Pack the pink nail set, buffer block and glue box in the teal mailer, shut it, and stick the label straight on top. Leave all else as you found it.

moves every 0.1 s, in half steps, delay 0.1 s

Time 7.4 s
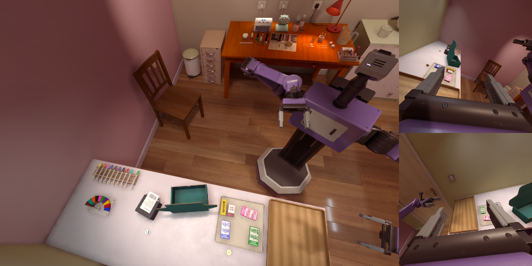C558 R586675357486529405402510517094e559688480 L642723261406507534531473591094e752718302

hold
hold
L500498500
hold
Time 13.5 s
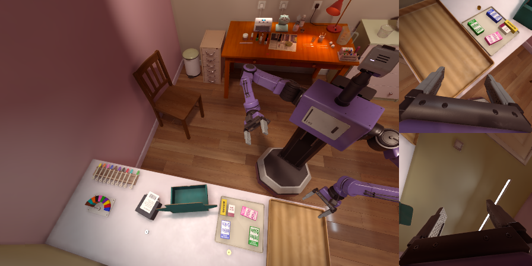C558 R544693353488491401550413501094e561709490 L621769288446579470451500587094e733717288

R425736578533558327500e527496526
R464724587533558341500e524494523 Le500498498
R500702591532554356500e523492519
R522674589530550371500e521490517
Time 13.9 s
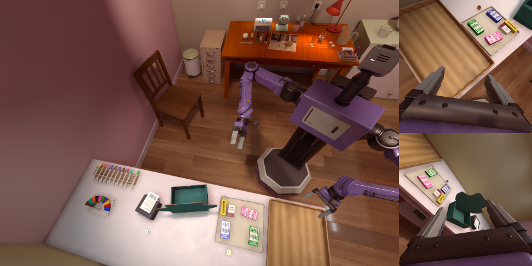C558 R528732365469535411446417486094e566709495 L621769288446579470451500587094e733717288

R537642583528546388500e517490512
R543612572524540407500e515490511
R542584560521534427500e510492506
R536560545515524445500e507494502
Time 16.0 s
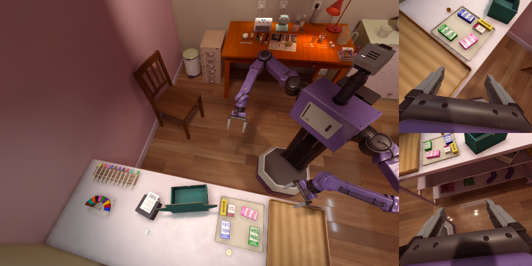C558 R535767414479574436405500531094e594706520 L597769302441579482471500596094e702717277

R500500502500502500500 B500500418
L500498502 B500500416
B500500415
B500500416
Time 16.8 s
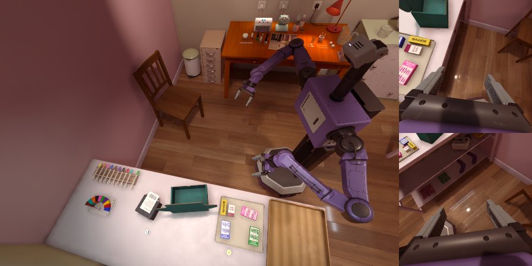C558 R554767479451574454432500573094e654706543 L553769351440579513520500598094e637717278

B500500436
B500500443
B500500452
R500500498 L501500498 B500500461
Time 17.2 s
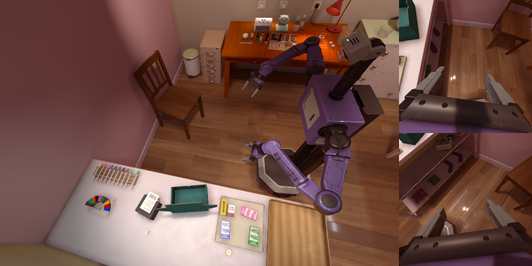C558 R570767500443574464447500585094e679706544 L545769374443579524538500592094e613717286

B500500470
B500500480
R498500499500498500500 L500500498 B500500490
R497500497 L499500496
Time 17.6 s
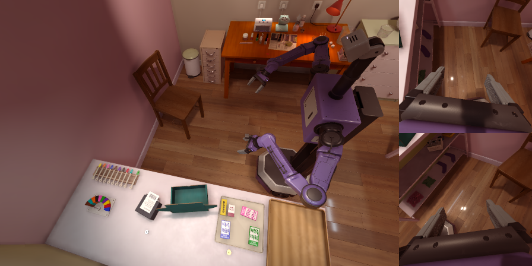C558 R579767509440574470455500590094e691706542 L542769386446579529547500588094e602717292

hold
hold
hold
hold
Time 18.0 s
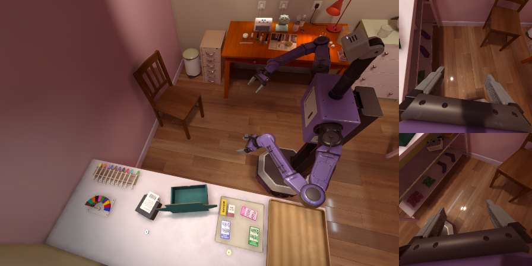C558 R579767509440574470455500589094e692706542 L542769386446579529547500588094e601717292

hold
B504500500
B509500500
B515500500
B520500500
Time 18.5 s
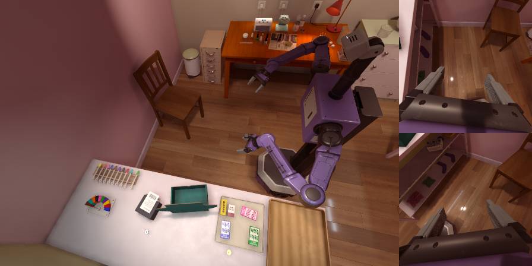C558 R578766509440574470455500589094e690706543 L541769386446579529547500588094e600717293

B526500500
B532500500
B538500501
B542500501
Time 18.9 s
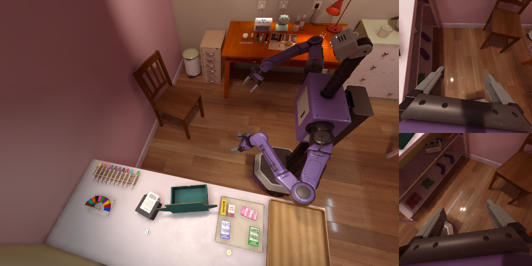C558 R567767512440574470455500589094e680706545 L530769389446579529547500588094e590717295

B547500501
B551500500
B556500501
B559500501
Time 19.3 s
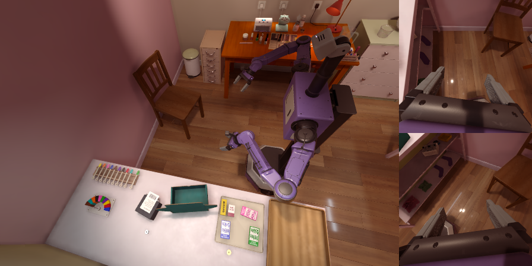C558 R548767516440574470455500589094e661706550 L512769393446579529547500588094e572717299

B563500501
B566500501
B570500501
B572500501
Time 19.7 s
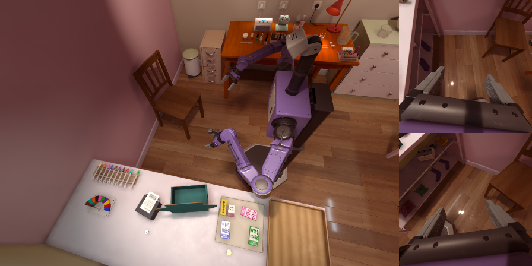C558 R523767522440574469455500589094e635706556 L486769399446579529547500588094e547717305

B574500501
B575500501
B576500501
B577500501
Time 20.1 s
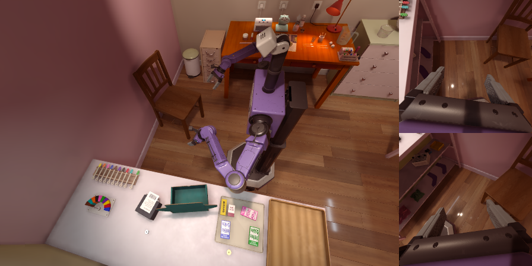C558 R493767528440574469454500589094e605706562 L456769405446579529547500588094e517717312

B578500501
B577500501
B576500501
B576500501
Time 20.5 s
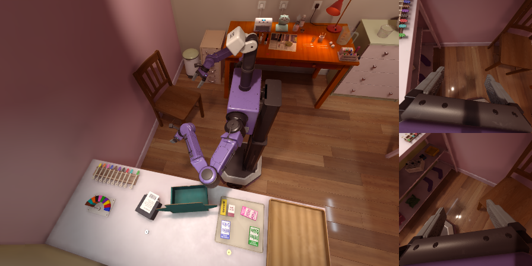C558 R461767535440574469454500589094e573706570 L425769412446579529547500589094e486717319

B575500501
B572500501
B569500501
B567500501
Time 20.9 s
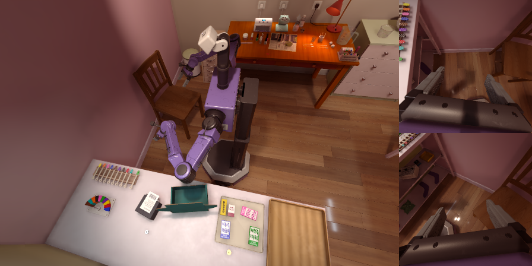C558 R430767542441574469454500589094e543706577 L394769419446579529546500589094e456717325

B565500501
B561500501
B557500501
B552500501
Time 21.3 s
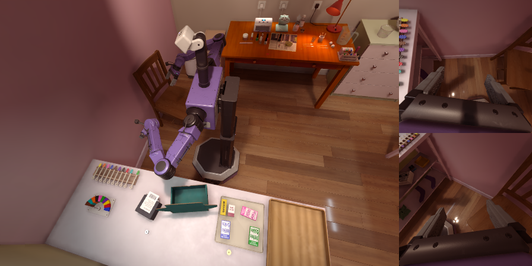C558 R403767548441574469454500589094e516706583 L368769424445579528546500589094e429717331

B548500501
B543500501
B539500500
B533500500
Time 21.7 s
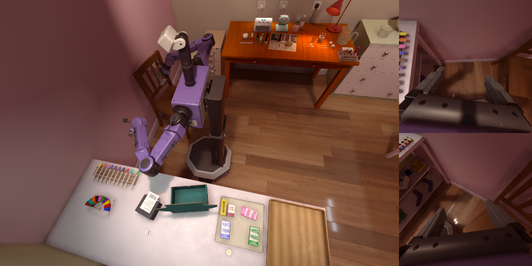C558 R385767552441574469454500589094e495706587 L350769428445579528546500589094e410717335

B528500500
B522500501
B517500500
B511500500
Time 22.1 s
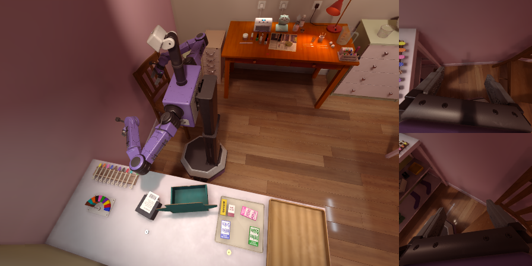C558 R371767555441574469453500588094e483706590 L336769431445579528546500589094e398717338

hold
B501500502
B500500507
B500500514
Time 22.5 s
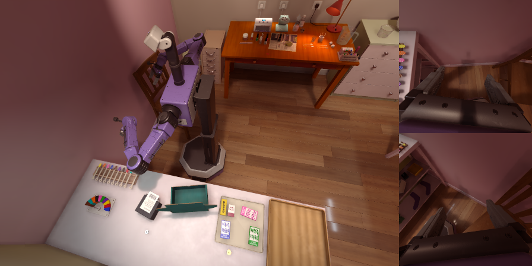C558 R368767555441574468453500588094e480706590 L333769431445579528546500589094e395717338

B500500521
B500500527
R500500498 L500500498 B500500533
R500500498 B500500538
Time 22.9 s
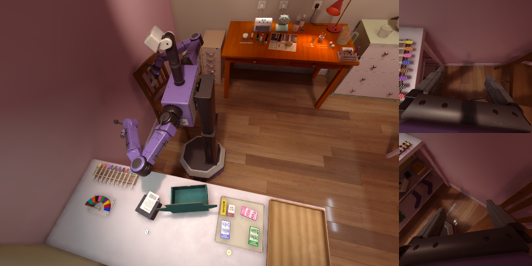C558 R363767550443574465449500586094e473706591 L335769424444579525541500591094e402717335

B500500544
B500500550
L500500498 B500500555
R500500498 B500500560
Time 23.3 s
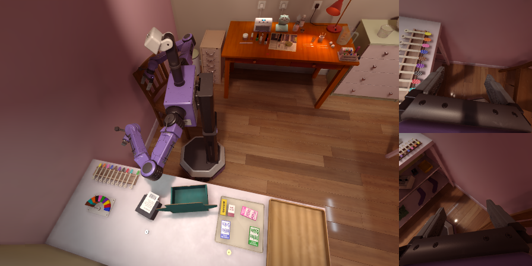C558 R352767536447574458438500579094e456706591 L340769409441579518529500596094e418717328

L501500498 B500500565
B500500569
B500500573
B500500576
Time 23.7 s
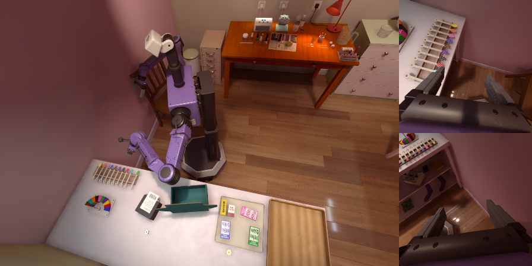C558 R339767515456574449425500566094e431706588 L351769387439579507511500599094e442717322

R500498498 B500500580
L502500500 B500500582
B500500585
B500500586
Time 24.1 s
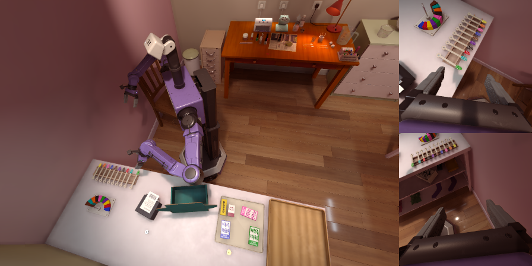C558 R329767485469574441412500547094e402706578 L370769363439579493488500599094e474717321

B500500588
B500500589
B500500590
B500500589
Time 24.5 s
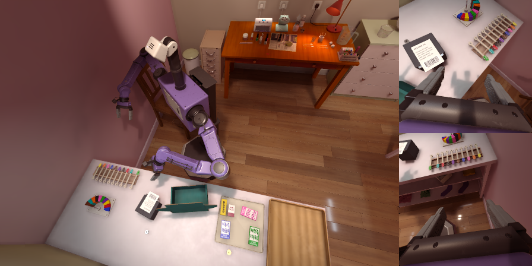C558 R327767450485574435403500523094e374706559 L397769343443579478463500593094e508717329

B500500589
B500500588
B500500587
B500500585
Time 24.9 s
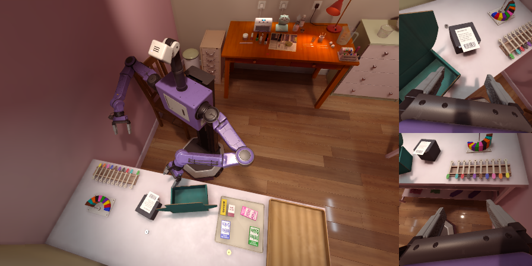C558 R333767416502574433400500498094e351706532 L429769330450579464441500581094e539717345

B500500583
B500500580
B500500576
B500500572
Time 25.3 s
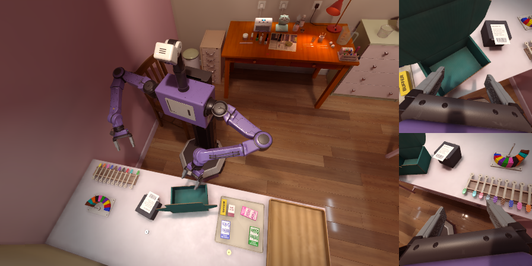C558 R347767386518574435404500474094e336706504 L460769326460579453423500564094e564717367

B500500569
B500500565
R499500502 B500500560
B500500554
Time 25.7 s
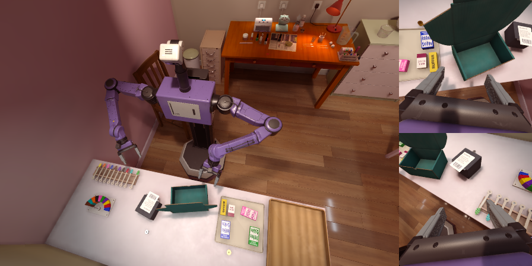C558 R363767364531574440411500455094e329706477 L487769328471579446412500547094e580717389

L498500500 B500500549
B500500544
B500500539
B500500533
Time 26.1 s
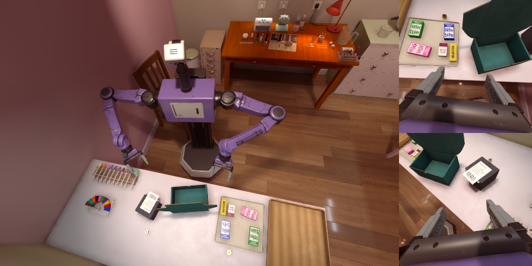C558 R378767351539574445418500442094e328706458 L505769333479579442406500534094e589717407

B500500527
R498500500 L498498499 B500500520
B500500514
R496500501 B501500507
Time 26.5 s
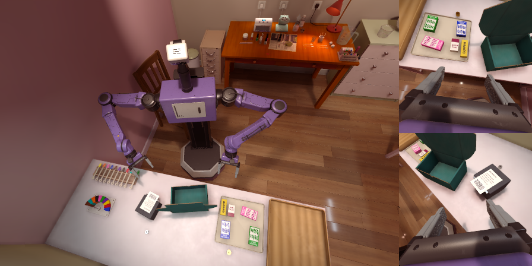C558 R387767344543574449424500436094e328706446 L515769337484579440403500526094e593717418

hold
hold
hold
hold
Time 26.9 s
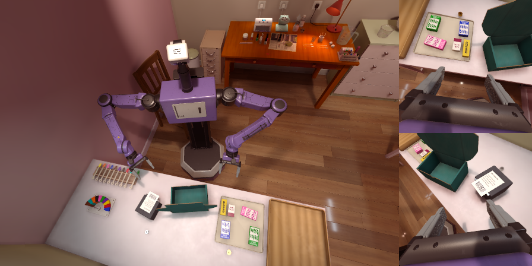C558 R388767343544574449424500435094e328706445 L516769338485579440403500524094e593717419

L482516476502488501482
L467534449502476501500
L463546427505464503500
L477546423505456503500
